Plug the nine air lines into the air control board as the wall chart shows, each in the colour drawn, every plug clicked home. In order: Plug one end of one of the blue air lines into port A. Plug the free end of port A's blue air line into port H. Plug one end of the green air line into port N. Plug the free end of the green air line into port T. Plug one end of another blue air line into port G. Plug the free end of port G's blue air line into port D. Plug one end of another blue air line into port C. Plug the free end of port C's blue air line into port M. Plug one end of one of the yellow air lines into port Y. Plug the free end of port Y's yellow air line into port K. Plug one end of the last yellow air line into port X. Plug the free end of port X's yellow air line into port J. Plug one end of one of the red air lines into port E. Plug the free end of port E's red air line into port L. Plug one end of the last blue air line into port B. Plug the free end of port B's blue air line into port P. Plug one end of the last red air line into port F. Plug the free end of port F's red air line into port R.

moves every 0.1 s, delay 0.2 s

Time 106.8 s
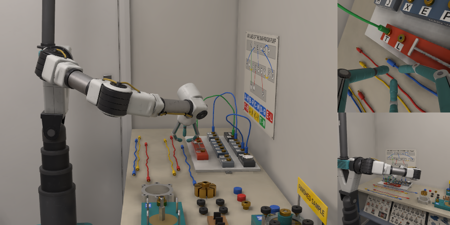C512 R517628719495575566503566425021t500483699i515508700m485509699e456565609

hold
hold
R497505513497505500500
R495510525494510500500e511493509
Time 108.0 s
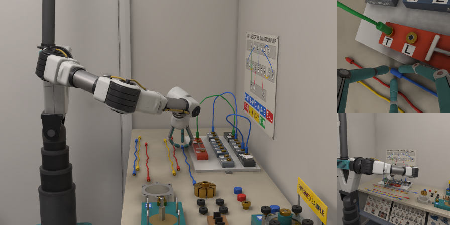C512 R515638732507581558490559420021t500483699i515508700m485509699e462563616

R496500495
R498501492
R499505492
R499509495
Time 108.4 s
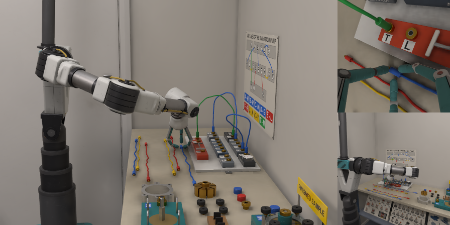C512 R514638730507581558490559420021t500483699i515508700m485509699e461563614

R500508498
Ri500502500
hold
R499504501i501505501m501505501
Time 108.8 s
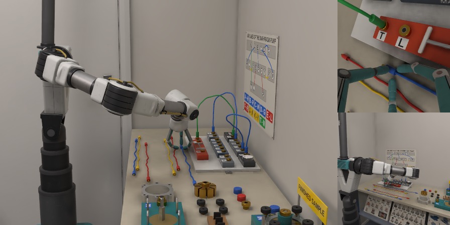C512 R514640728507581559490559420019t500483699i514505699m485505699e460564614

Ri502506502m501506502
Ri502507502m501507502
Ri489499502m512500502
Ri488502502m513503502
Ri487503502m514505502
Ri487506500m514507500
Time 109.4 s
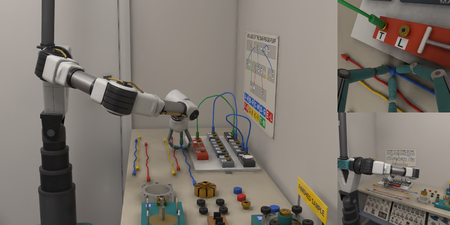C512 R514640728507581559490559420010t500483699i508502700m492502700e460564614

Ri487508498m513508498
Ri487509495m511509495
hold
hold
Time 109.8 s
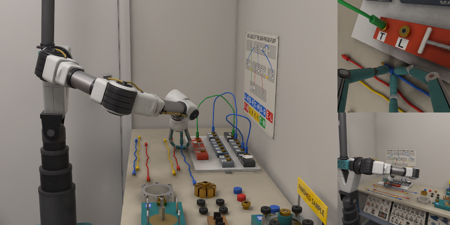C512 R514639729508581559490559420008t500483699i507504701m494504701e460564614

hold
hold
Rt500502500i500499500m499499500
Rt500505500
Rt500505500
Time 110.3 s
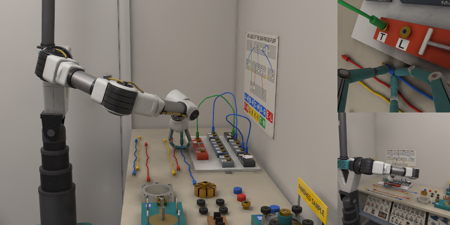C512 R514640729508581559490559420008t500483699i506504699m493504699e460564614

Rt500507497i490496497m509497497
R498502500t500508497m510496497
R499493498
R499482496499499500500
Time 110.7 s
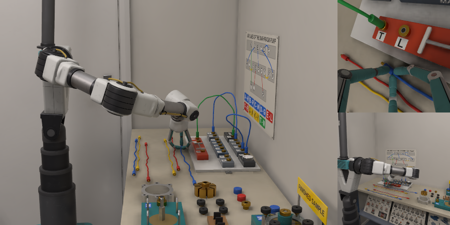C512 R514640729507581559490559420007t500485699i506502699m493502699e460564613

R500468494496497496500
R500458494493493490500i490496496m510496496
R500456495487488484500e505465498
R501459496483484479500
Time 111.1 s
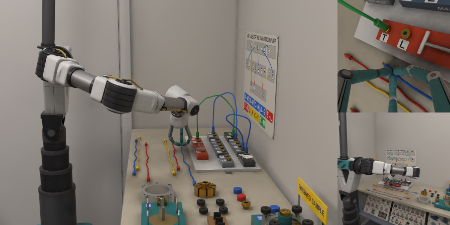C512 R514632726509582556495557418004t500489698i506502699m493502699e460559612

R501463496479481477500
R501467497477480476500
R501470498475479477500
R502472498474479478500
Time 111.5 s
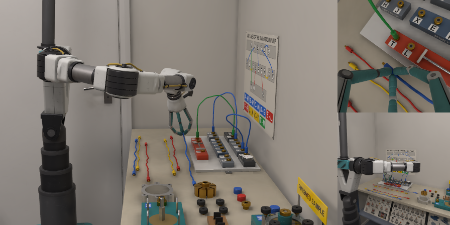C512 R516620724521589541525535410004t500489698i506502699m493502699e463547614

R502472499474479480500
R502473499473479481500e514463526
R502474499472479482500e513463527
R502475498470479483500
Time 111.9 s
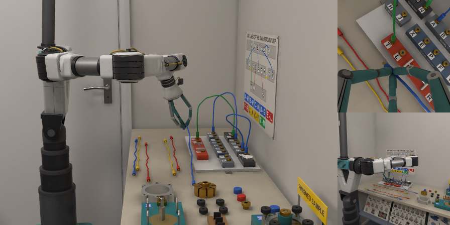C512 R517611721536591521552499414004t500489698i506502699m493502699e468535622

R503476498469479485500
R505477498469480486500
R509479498468481488500
R513480497467481489500
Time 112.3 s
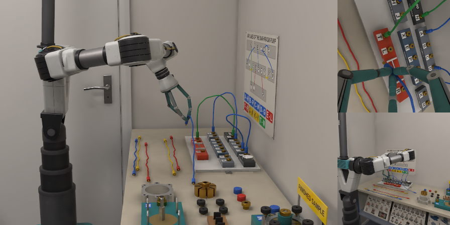C512 R520603719550586501567461436004t500489698i506502699m493501699e473523633

R524485496468483491500
R536490495470485492500
R549500493478489495500
R557510493487494497500
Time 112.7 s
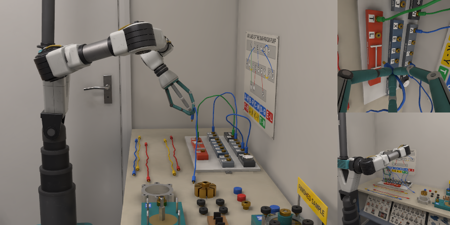C512 R528597716562577482571436470003t500489698i506502699m493501699e476515645

R562516492
R563520492
R563520493
R560522493
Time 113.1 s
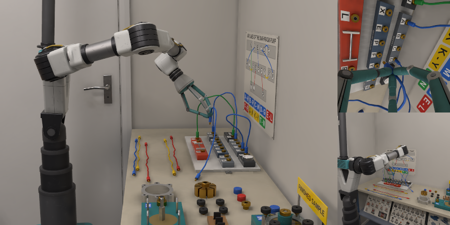C512 R549602713564573476571432482003t500489698i506502699m493501699e478519650

R554524494
R546527495
R534527497
R523526498
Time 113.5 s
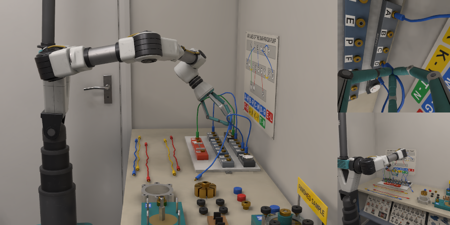C512 R568610711564573476571432482003t500489698i506502699m493501699e481527654

R512517499
R505509500
hold
hold
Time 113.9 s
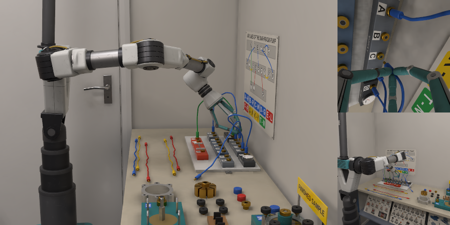C512 R575617710564573477571432482003t500489698i506502699m493501699e483532657

hold
hold
hold
R498502502503500501500
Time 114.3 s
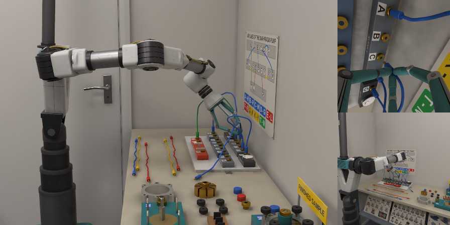C512 R575618710565573477570432481003t500489698i506502699m493501699e483532657

R497506503505500503500
R498508502
R501506500
R502504499
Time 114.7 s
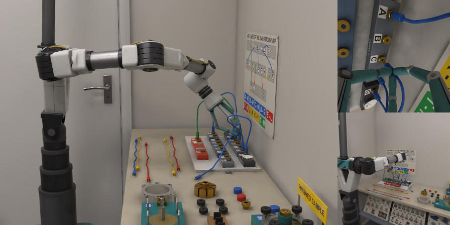C512 R574620711563575480572434479003t500489698i506502699m493501699e483534655

R502503499
R500504499
R498505500
R497504501
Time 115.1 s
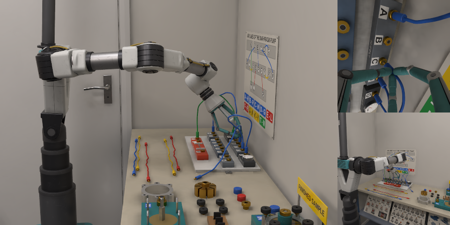C512 R575621710563575480572434478003t500489698i506502699m493501699e483535655

hold
R499501501
Rt500503499i490496496
Rt500504499i488495496m512496496
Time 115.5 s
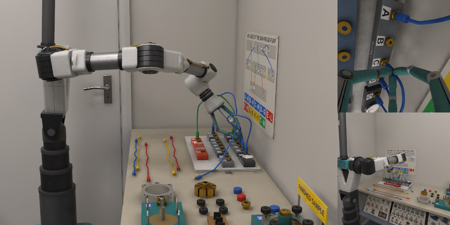C512 R575622710563575480572434478003t500490698i506502699m493501699e483535655

Rt500505499i487494495m513495495
R500501500501500504500t500506498i486493494m515494494
R501501499503499511500t500507497i484492493m516493493
R502500498505499518500t500508497i482491492m518492493
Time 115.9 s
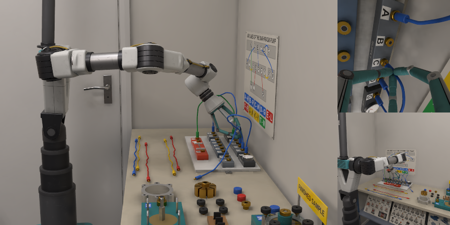C512 R575622711562576480573435478002t500491698i506502699m493502699e483535655

R504500498507499522500t500508497i481490491m519491492
R505500498507498523500t500507498i480489491m520490491
R506501498507498523500t500508497i478488490m522490490
R506501498507498523500t500509497i477488489m523489490
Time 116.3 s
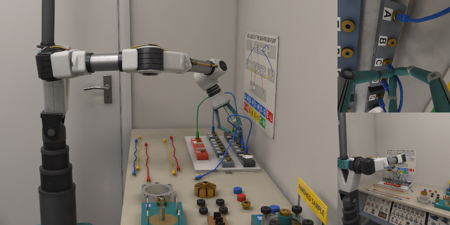C512 R575622710544589486585454476000t500494696i506502699m493502699e483538657

R506502498507498523500t500510496i476487488m524488488
R503503499507499519500
R500504500505499512500t500504499i483491492m517492493
R497504501502499506500t500498501i490495496m510497497
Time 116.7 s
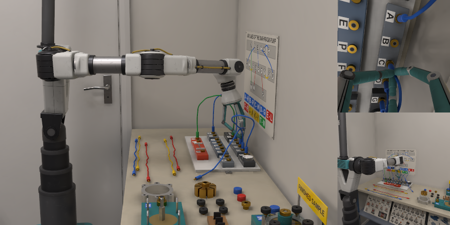C512 R577622709521598494594479474000t500495696i506502699m493501699e485543668

hold
hold
Ri489495496
hold
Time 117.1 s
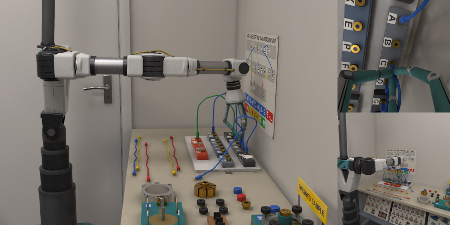C512 R576622710516599496595483475001t500493697i506502699m493501699e485544671

hold
R497507502
R497510502
R496512503
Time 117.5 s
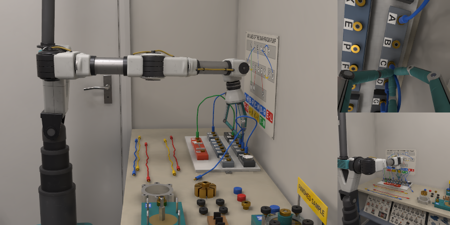C512 R576622710516599496595483475001t500493697i506502699m493501699e485544671

R496514502t500501500i488494496m513496496
R497515502t500502499i487494495m514495495
R497514501t500503499i485493494m516494494
R497509500t500504499i484493494m517494494
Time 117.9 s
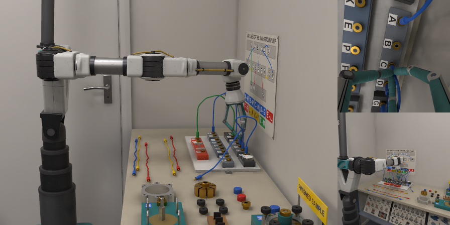C512 R576624710516599496595483475001t500493697i506502699m492501699e485545672

R497506500t500505498i483492493m518493493
R498502500t500506498i481491492m520492492
R498498500t500507498i480490492m521491492
R498497501t500507497i479490491m522491491
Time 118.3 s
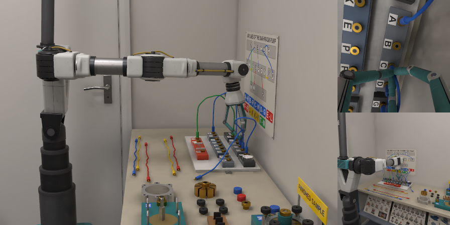C512 R576624710516599496595483475001t500494696i506502699m492501699e485545672

R497496501t500509497i477489490m524490490
R497496501t500510496i475488489m525490489
Rt500511496i474488488m526489488
Rt500512495i473487486m528488487
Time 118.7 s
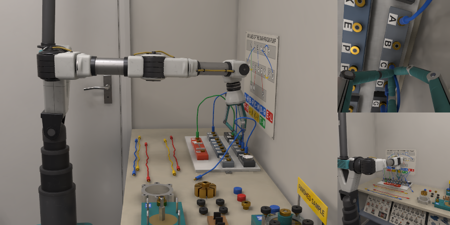C512 R576624710516599496595484475000t500495697i506501700m492500699e485545672

Rt500513494i471486485m529487485
Rt500514494i470485485m531486485
Rt500515494i469485484m532486484
Rt500516493i468484483m533485483
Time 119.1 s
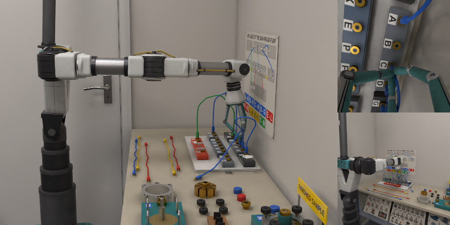C512 R576624710516599496595484475000t500495696i506501700m492500700e485544671

Rt500511495i475488487m526489487
R497498501t500500499i491498495m510499495
Rt500490502i505506499m496507499
R497498501t500488503i509508500m492509500
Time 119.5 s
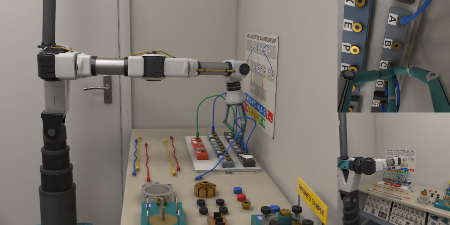C512 R576624710516599496595484475000t500494696i506501699m493500699e485544671

R493495502i510508501m492510501
R485491503t500497501i505503501m493507501
R474487501m495505501
R465484497500501500500
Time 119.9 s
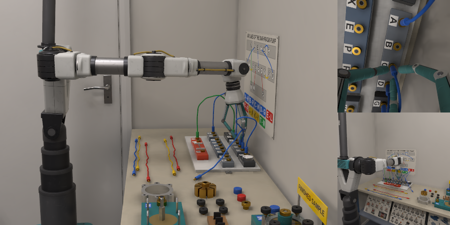C512 R574622711516599496595484475023t500483699i516509700m485509699e485544669

R459480491500507501500m500500501
R457478485500516503500m502497500
R463478483499525504500m503497499
R471482484498533505500
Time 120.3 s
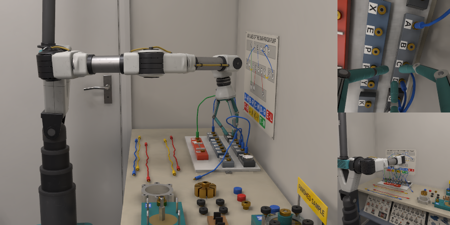C512 R562617708515599495593484468024t500482699i515509700m483511700e483538654

R480488483497537505500m501499500e500490501
R485494481496540505500
R488498477495540504500
R489500475494540503500
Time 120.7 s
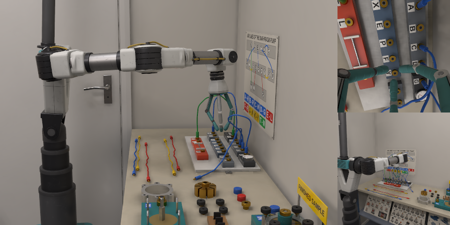C512 R554612701506599488574487434022t500482699i515509700m485509700e482534651

R490503473493540501500
R491504472492540500500
R491505472491539499500
R491505471490539499500
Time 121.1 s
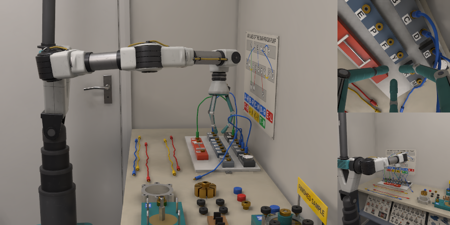C512 R550613692497598480536483408022t500482699i515509700m485509700e482534651

R491505471489539498500
R491505471488539498500
R491505471487538497500
R491505471486537496500
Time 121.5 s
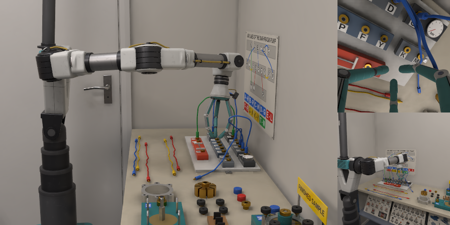C512 R547615681487595472492471405022t500482699i515509700m485509700e482535651

R491506472485537495500
R491506472485537494500
R491507472484536494500
R491508472483536493500
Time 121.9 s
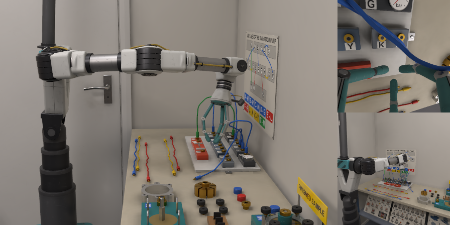C512 R544617670478591465451458423022t500482699i515509700m485509700e482537652

R491509472482535492500
R491510472481535491500
R491511473480534491500
R491513473479533491500
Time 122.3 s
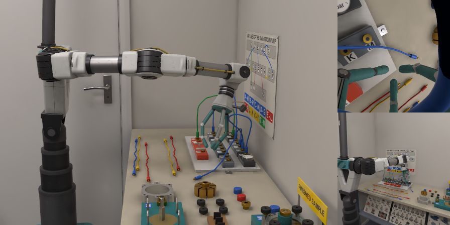C512 R541620660469586458422452459022t500482699i515509700m485509700e483540653

R492514475479531490500
R492513476480529490500
R492512479481526490500
R493510482484522492500
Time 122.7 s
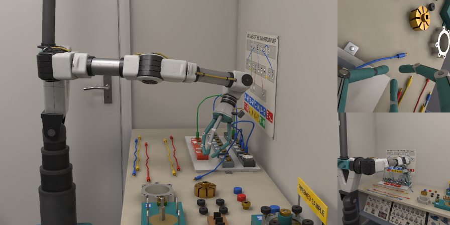C512 R538625651461579452410457502022t500482699i515509700m485509700e483545657

R495507489489514494500
R497503495494507497500
hold
hold
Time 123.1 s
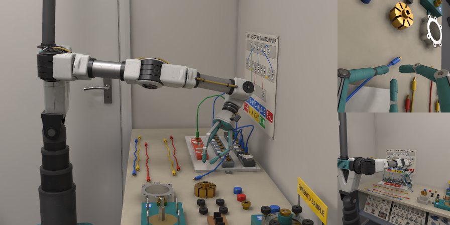C512 R536628646457574449410466526022t500482699i515509700m485509700e484549659

hold
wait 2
R497498501
hold
R497498500
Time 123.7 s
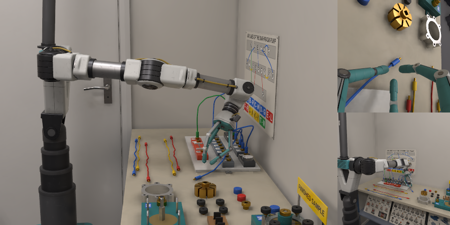C512 R536628645457574448410466527022t500482699i515509700m485509700e484549659

hold
hold
hold
R492507493500503500500
R485515485500505499500
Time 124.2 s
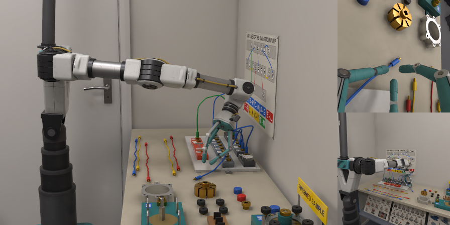C512 R536628645457574448410466527022t500482699i515509700m485509700e484549659

R481524479500507499500
R482526480501506499500
R486525487501504500500
R492521493500502500500
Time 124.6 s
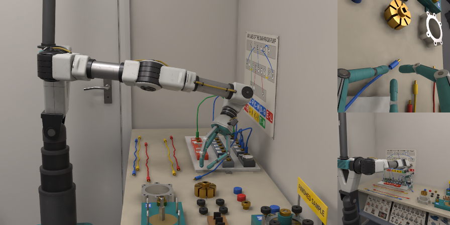C512 R532633640455574451411467532022t500482699i515509700m485509700e482552652

R495514498
R497506500
hold
hold
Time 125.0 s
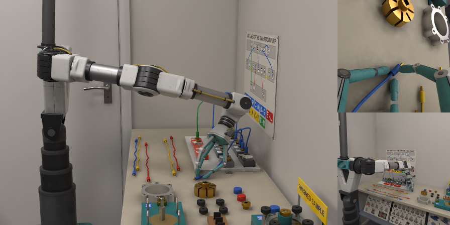C512 R530639638454574452412467534020t500485698i515509700m486510699e482555651

Rt500507502i496498500m510492500
Rt500507503m507491502
Rt500507503i497498500m506490502
Rm505490501
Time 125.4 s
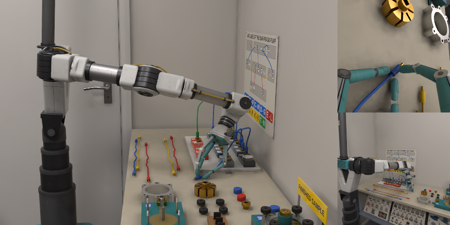C512 R530640638454574452412467534010t500491699i513508700m492506700e481555651

Rt500499501m504490498
Rt500495498m502491495
hold
Rt500497499m499501498
